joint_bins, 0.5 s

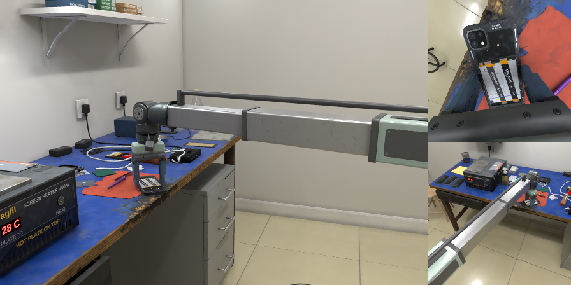R joints -31 90 294 227 0 -90 35, 922 530 23, 0 0 -100, 7 100 0, 72. Camera -282 904 437, 87 -44 -23, -45 -89 0

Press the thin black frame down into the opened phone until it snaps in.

128 129 128 128 128 128 128 135
